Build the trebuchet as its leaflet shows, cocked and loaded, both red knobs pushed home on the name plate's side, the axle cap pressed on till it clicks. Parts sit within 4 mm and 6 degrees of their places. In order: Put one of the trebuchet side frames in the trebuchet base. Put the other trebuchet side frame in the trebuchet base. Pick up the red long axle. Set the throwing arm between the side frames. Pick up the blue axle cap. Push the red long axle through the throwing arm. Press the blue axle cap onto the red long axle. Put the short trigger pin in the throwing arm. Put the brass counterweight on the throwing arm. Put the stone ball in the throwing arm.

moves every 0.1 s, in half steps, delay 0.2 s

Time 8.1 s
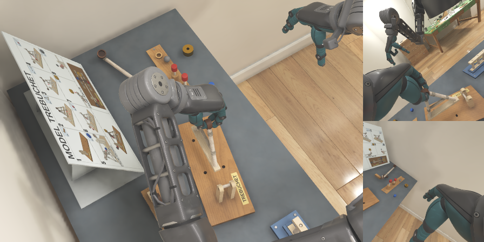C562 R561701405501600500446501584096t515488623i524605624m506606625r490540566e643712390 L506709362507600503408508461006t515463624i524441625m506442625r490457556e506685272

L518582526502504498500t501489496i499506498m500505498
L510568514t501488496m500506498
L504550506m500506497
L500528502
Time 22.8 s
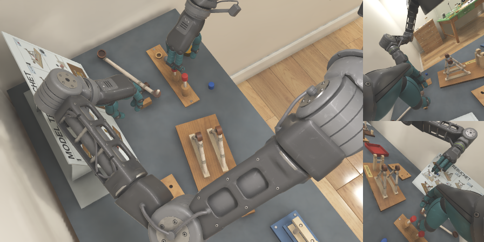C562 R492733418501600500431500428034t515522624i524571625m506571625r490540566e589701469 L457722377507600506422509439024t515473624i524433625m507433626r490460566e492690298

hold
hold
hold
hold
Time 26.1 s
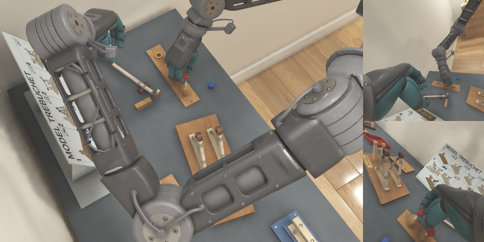C562 R491749417502600500431501428010t515534624i524560625m506557625r490540563e590705466 L455677388503600504483505402026t515474624i524432626m507433626r490460566e485678298

R500462500 L496508534498440500500
R500460500r500501497 L494514536496442500500
R500456500 L494516536496442502500
R506456500 L496516536496440502500
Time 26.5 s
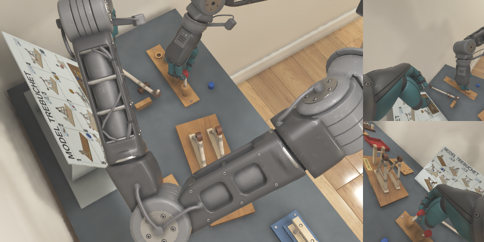C562 R491744417501600500431501428010t515534624i524560625m506557625r490540560e589704467 L454677395502600503527502404026t515474624i524432626m507433626r490460566e484677299

R526452498i499494498r500501498 L496516534496440500500
R548450496 L496516534498442500500
R568458494 L496516534496442502500
R580470492r500501499 L496516534496440502500
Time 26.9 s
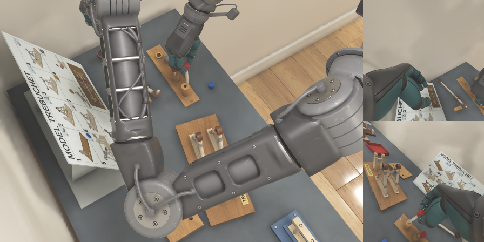C562 R494734417501600500431501428010t515534624i524560625m506557625r490542558e589702470 L453680403501600500565499424026t515474624i524432626m507433626r490460566e482678307

R582478492 L496516536496440502500
R574484492 L496518536496442500500
R556490494 L494518534496442500500
R536492496 L494520536494442500500e490476568
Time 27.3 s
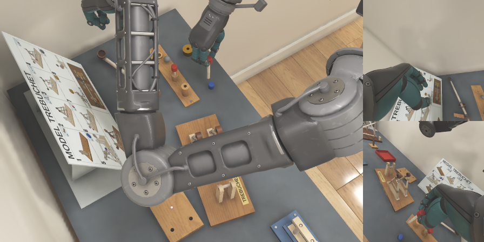C562 R509727416501600500431501428010t515534624i524560625m506557625r490543556e599704475 L452683410501600498591498459026t515474624i524432626m507433626r490460566e479681321

R516496498 L496530538494442502500e476434548
L494546534496442502500e474418538
L492572528496442502500e486442542
L494592528496446500500e500474552
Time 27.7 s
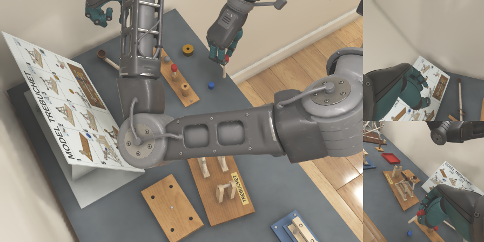C562 R518725415501600500431501428010t515534624i524560625m506557625r490543556e605705478 L451688418503600495600497501026t515474624i524432626m507433626r490460566e477675336

L498602528498454500500e508496552
L496604524498460500500e510498550
L496606520498466500500e516516548
L496606520500468500500e524536550
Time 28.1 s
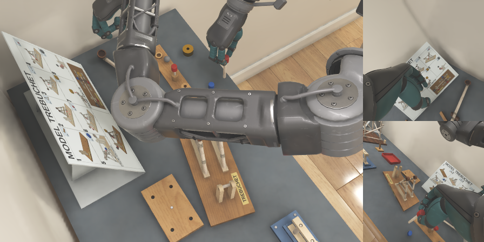C562 R518725415502600500431501428010t515534624i524560625m506557625r490543556e605705478 L449706424504600494592498539026t515474624i524432626m507433626r490460566e476667346

L498608520500470502500e532546552
L498608518498470502500e538544556
L498606516498472500500e542540558
L500604514498476500500e546538556
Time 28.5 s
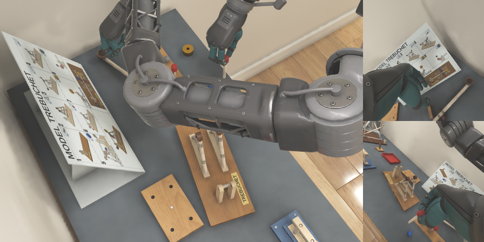C562 R518725415502600500431501428010t515534624i524560625m506557625r490543556e605705478 L448729428506600494579499561026t515474624i524432626m507433626r490460566e481673357

L502594508500484502500e540532546
L504580502500490502500
L502558498
R500500500 L502538498
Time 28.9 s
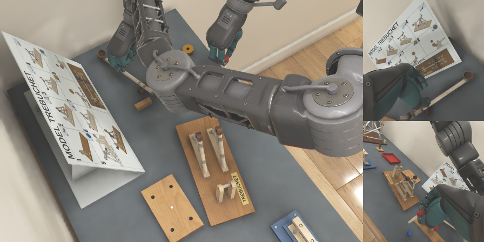C562 R518725415502600500431501428010t515534624i524560625m506557625r490543556e605705478 L448751431507600494567500574026t515474624i524432626m507433626r490460566e490681369

L500518500
hold
hold
hold
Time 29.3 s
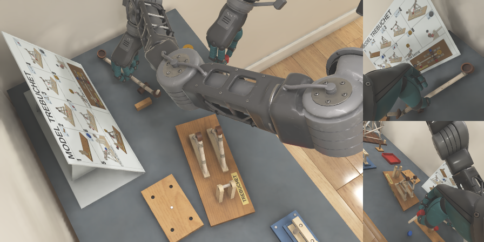C562 R518725415502600500431501428010t515534624i524560625m506557625r490543556e605705478 L449760431507600494566501575026t515474624i524432626m507433626r490460566e494684372

hold
L502510496t500498500i499502500m500502500
L506520494502500498500t501494499i499504499m500504499r500500498
L506524492t500499500i500502500m500502500r499500500
L504522496t500495499i500503499m500503499r500500499
